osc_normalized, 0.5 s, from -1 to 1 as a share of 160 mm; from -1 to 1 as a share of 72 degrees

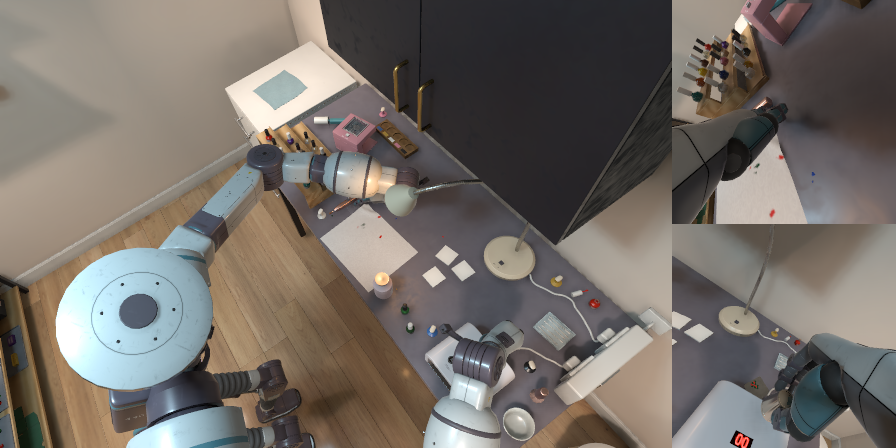R 787 -183 189, -1 0 -100, 97 23 -1, 24, tips 22 36 153, 34 80 155, 9 80 154. L 713 390 13, -17 -31 -93, 43 -88 21, 35, tips 72 -128 92, 38 -178 119, 7 -189 126. Base. Camera 473 -366 1339, 5 53 -85, 93 -34 -16

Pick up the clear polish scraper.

[0.000, 0.000, 0.000, 0.000, 0.000, 0.000, 0.86, 0.000, 0.000, 0.000, 0.000, 0.000, 0.000, 0.000, 0.000, 0.000, -0.032, -0.004, 0.004, 0.000, 0.000, 0.000, 0.42, 0.000, 0.000, 0.000, 0.000, 0.000, 0.000, -0.001, -0.012, -0.008, 0.000, 0.000, 0.000]
